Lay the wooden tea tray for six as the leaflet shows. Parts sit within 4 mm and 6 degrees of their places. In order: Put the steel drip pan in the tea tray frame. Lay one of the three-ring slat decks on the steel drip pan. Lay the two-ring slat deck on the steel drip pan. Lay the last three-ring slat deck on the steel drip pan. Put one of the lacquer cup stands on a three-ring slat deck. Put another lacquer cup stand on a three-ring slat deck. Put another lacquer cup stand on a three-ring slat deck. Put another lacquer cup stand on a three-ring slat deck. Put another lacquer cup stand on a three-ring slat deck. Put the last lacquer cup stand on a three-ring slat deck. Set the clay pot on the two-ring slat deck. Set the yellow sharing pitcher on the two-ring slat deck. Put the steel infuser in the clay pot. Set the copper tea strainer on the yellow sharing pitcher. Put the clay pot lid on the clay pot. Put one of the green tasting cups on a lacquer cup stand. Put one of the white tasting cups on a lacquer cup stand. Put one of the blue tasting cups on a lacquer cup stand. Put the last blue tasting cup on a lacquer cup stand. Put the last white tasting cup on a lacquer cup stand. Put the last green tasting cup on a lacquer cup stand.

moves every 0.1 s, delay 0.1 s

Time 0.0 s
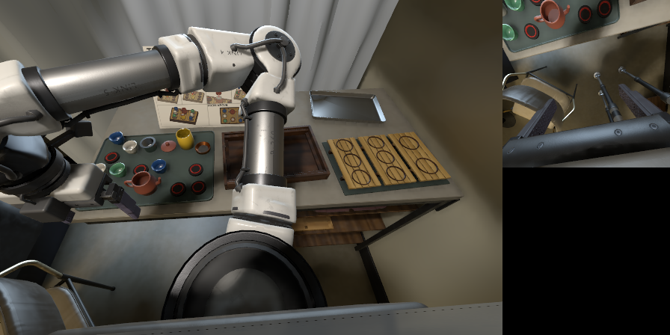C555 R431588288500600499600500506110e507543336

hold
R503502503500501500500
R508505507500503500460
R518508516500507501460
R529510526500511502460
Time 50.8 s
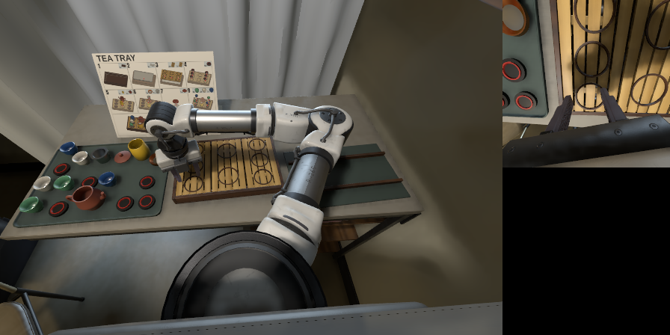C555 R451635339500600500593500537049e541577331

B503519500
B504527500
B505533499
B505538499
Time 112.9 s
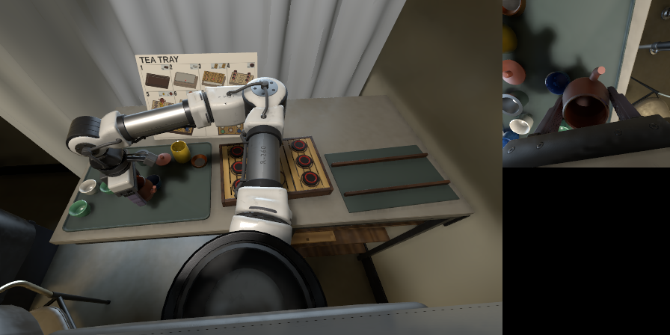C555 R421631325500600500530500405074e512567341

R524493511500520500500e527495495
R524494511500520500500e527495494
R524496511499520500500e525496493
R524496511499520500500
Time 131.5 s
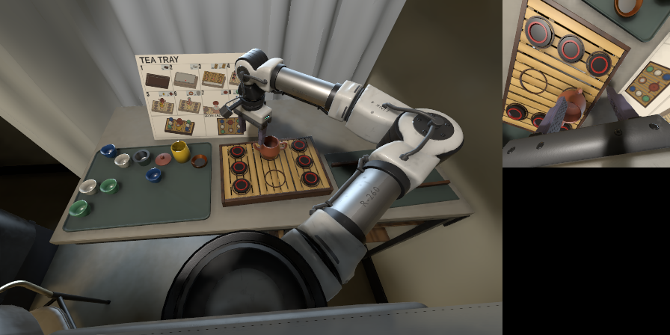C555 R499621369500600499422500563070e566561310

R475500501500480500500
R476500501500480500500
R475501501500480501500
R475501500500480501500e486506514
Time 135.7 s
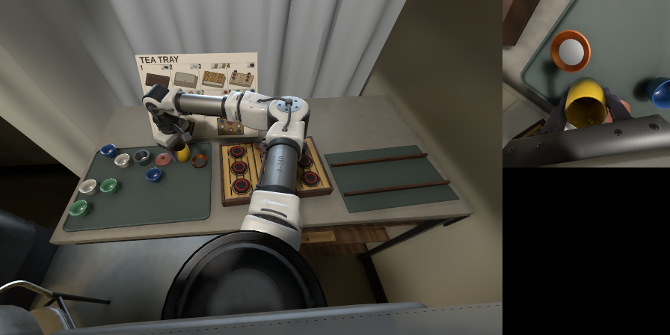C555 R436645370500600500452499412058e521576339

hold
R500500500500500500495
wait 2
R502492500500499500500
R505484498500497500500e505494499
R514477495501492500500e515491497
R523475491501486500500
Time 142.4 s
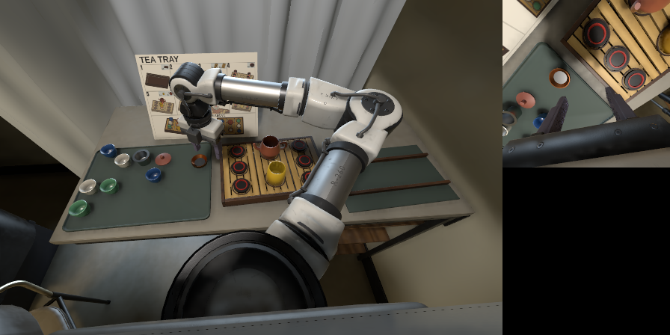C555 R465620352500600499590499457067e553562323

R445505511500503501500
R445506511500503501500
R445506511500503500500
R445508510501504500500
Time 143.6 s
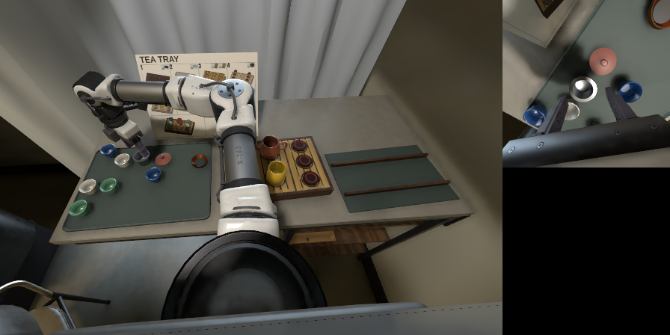C555 R403633364501600500584499445067e491568341

hold
hold
hold
R501507501
R501514501
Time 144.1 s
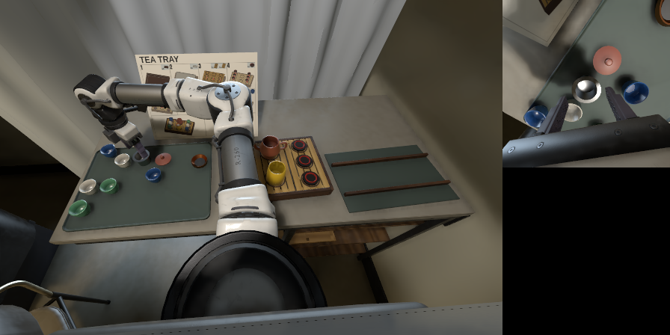C555 R402634365500600500584500445067e489569341

R500517500
R500513500
R500508500
hold
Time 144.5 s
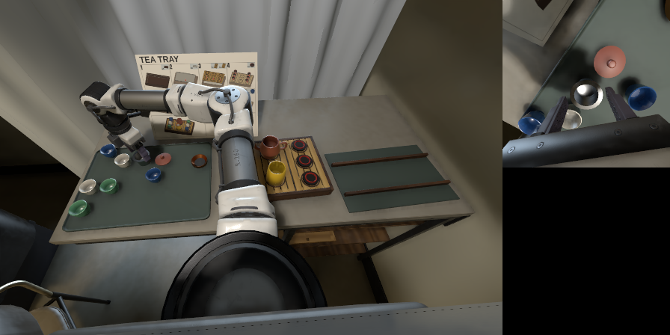C555 R402640365500600500584500445067e489572341

hold
R500500500500500500484
hold
hold
hold
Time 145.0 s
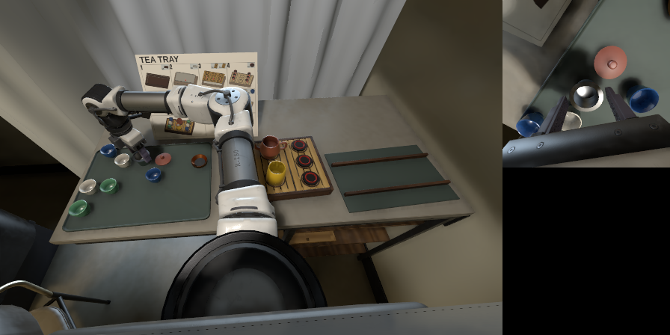C555 R402641365500600500584500445058e489572341

hold
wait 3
R502493500
R505485500500499500500
R518476501500496500500e520490501
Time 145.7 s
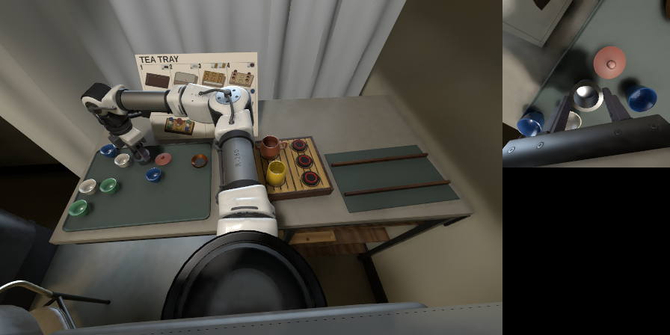C555 R403639365500600500584500445056e490572341

R531471501500493500500e533489501
R544471502500491500500
R550475501499489500500
R553480502499489499500
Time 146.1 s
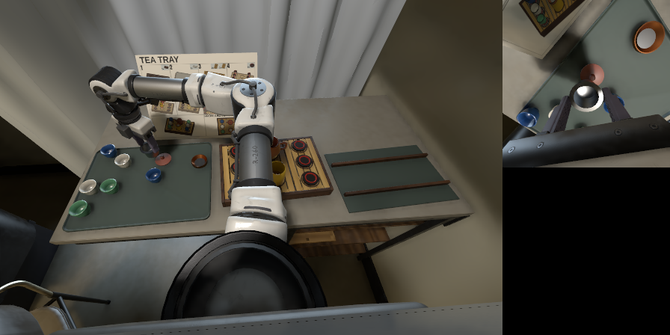C555 R417628365500600501589501454056e501567342

R554482502500488499500
R555485502500488499500
R556486502500488500500
R557488502500488500500
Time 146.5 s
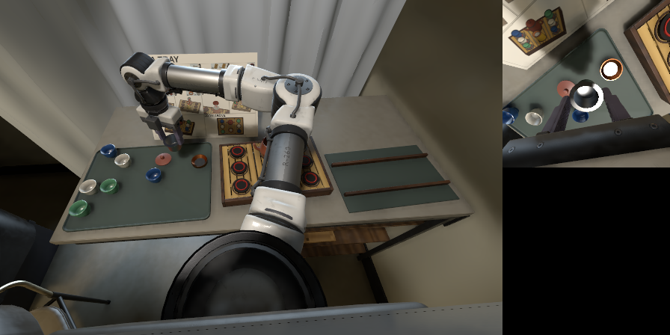C555 R442620366500600500596501472056e528563336

R557489502499488499500
R556490502499488499500
R556490502500488499500
R557491502500487500500
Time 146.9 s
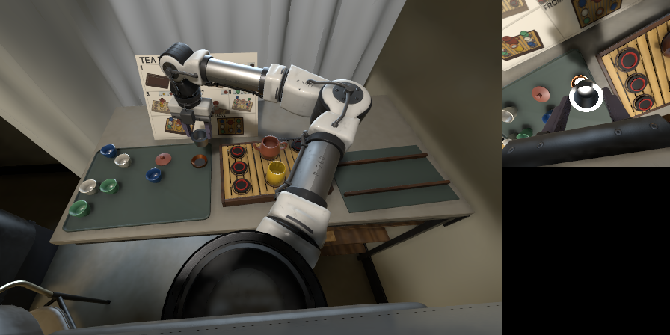C555 R462616367500600500599500487056e542561330

R557492502500487500500
R556494502500488499500
R556494502500488499500
R557495502500488499500
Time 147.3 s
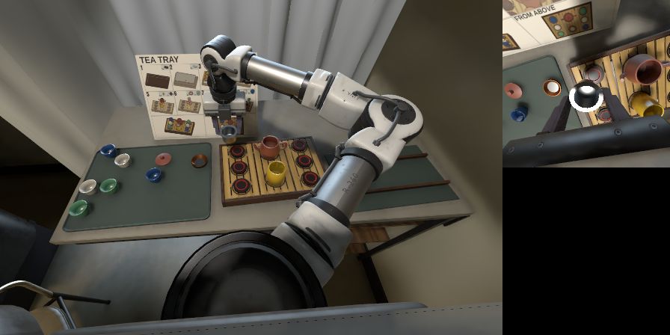C555 R485613367500600500600500505056e559561318

R557496502500488500500
R554499502500488499500
R550501502500489499500
R537504502500492499500
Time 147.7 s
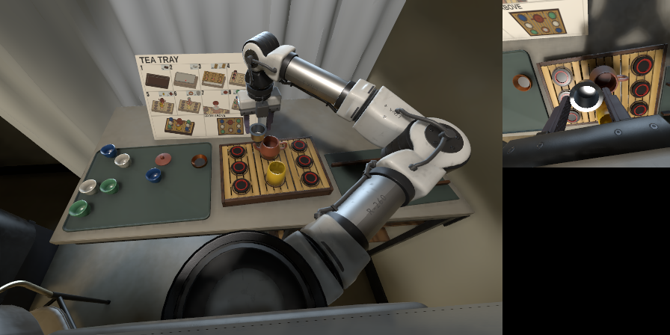C555 R508612368500600500597500522056e571563305

R523506501500495500500
R509505500
hold
hold
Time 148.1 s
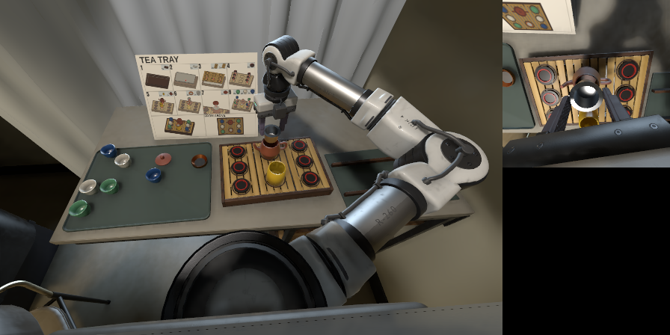C555 R517614368500600500596500528056e575565299

hold
hold
R500505501
R501510501
R501516500
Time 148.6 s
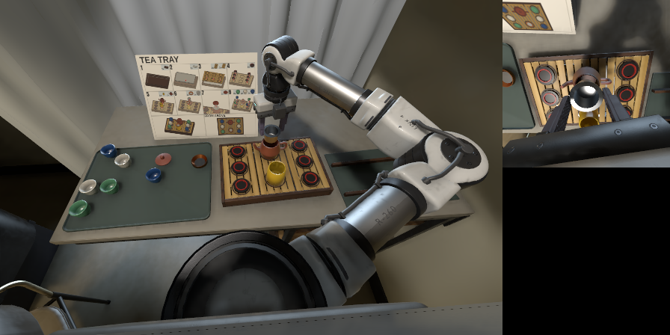C555 R517615368500600500596500528056e575566299

R501519500
R500521500
R500519500
R500515500
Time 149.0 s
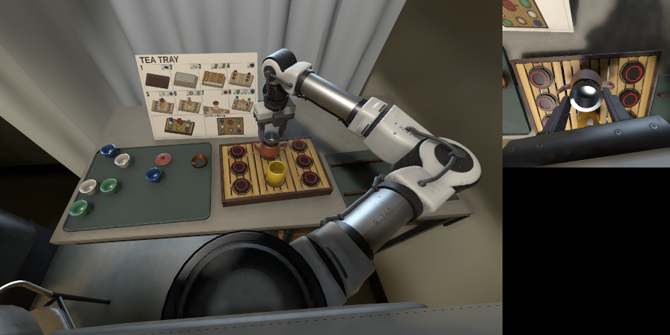C555 R517623368500600500596500528056e575569299

R500509500
R500505500
hold
R500501500
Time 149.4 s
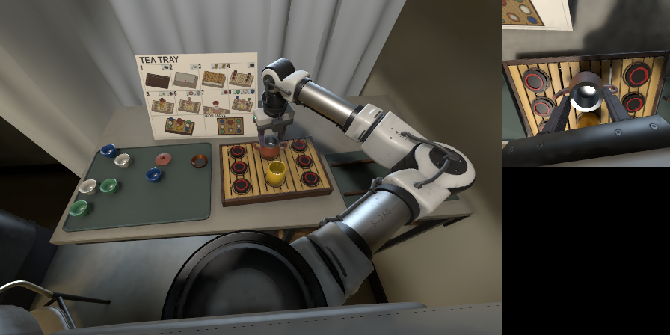C555 R517626368500600500596500528056e575571299

hold
R500501500499500500510
R500501500500500500508
hold
hold
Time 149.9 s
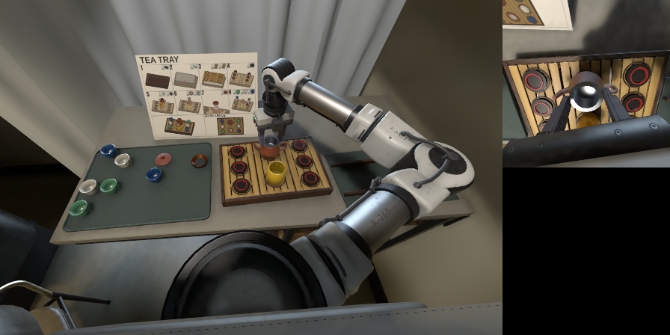C555 R517626368500600500596500528062e575571299

hold
hold
R499493500
R495485499
R482480498500499500500
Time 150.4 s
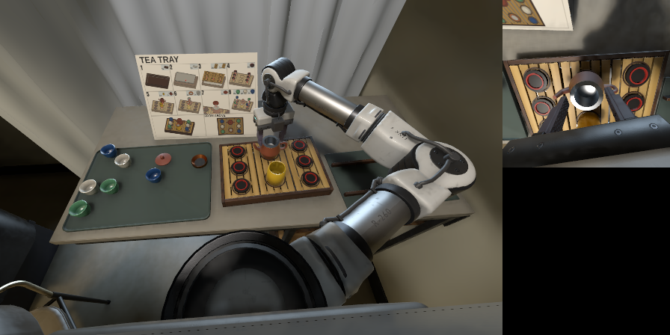C555 R516624368500600500596500528064e575569299

R466480497500498500503
R453488496e481496526
R446499496499498500500
R444508496499497500500
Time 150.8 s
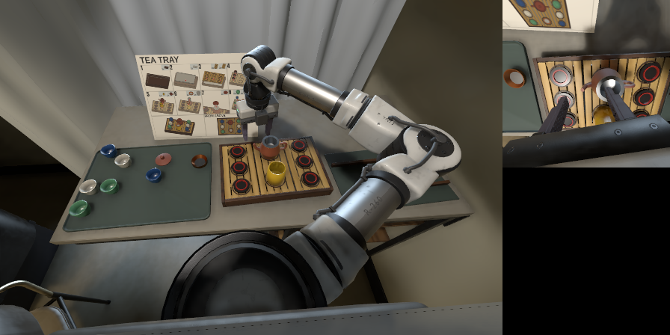C555 R502619367500600500595500530065e571567306

R445513496
R445516495501498500500
R446519495500498501500
R447522496500498501500
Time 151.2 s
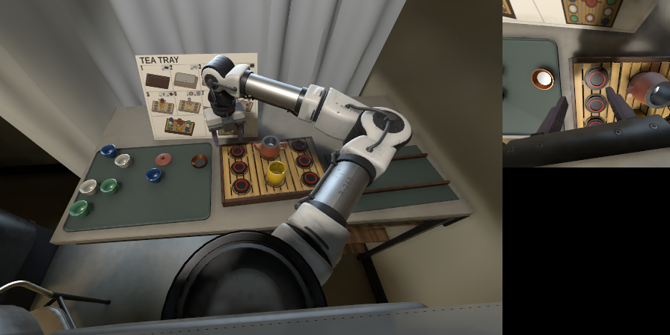C555 R479624365501600500594499534067e559568319

R449525497500498500500
R454528497500498500500
R460529496500498501500
R474525498
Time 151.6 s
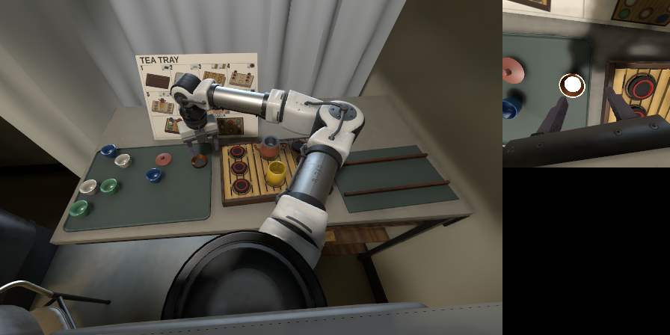C555 R457636364500600499593500536067e541574331

R486519499
R495510500
hold
hold
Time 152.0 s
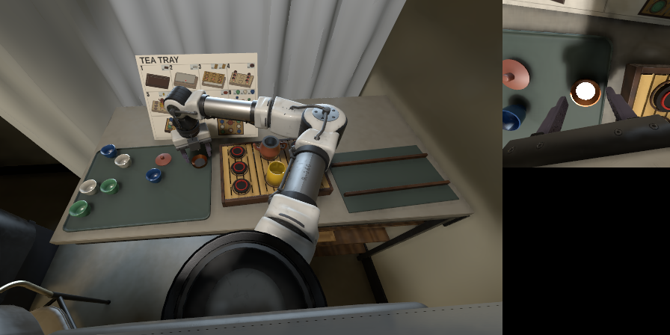C555 R453642363500600500593500537067e538577332

hold
R500506499
R500513498e499509500
R500515498e501511499
R500513499
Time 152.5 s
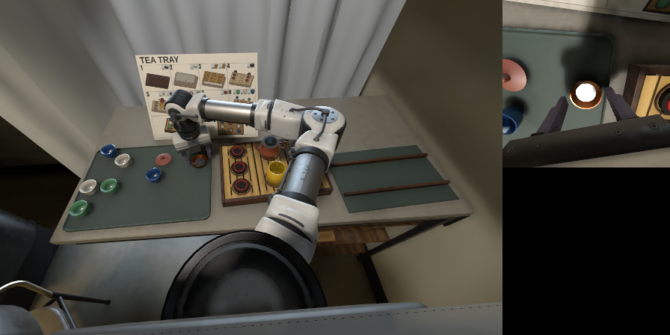C555 R453644363500600500593500537067e538578332

R500507500
hold
hold
R500500500500500500483
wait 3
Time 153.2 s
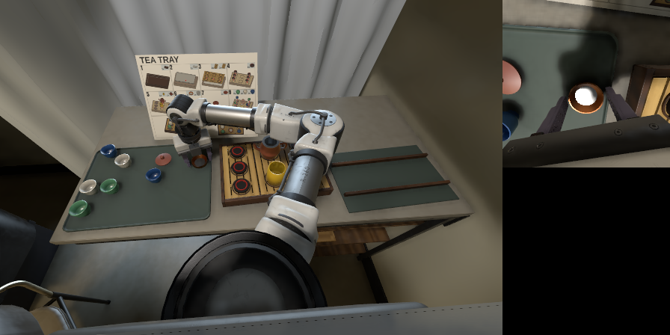C555 R453647363500600500593500537067e538580332

hold
hold
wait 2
R501493500
R504486499
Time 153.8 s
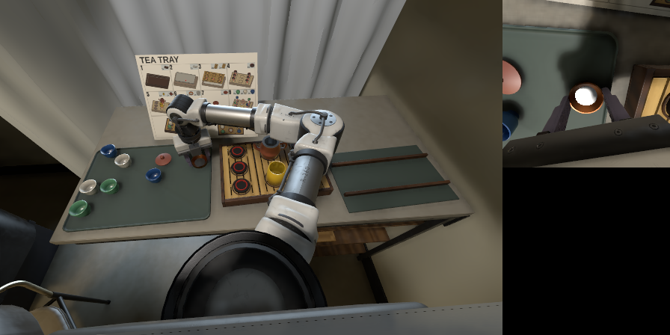C555 R453647363500600500593500537055e538580332

R514477496
R525471492
R535468488
R542470486
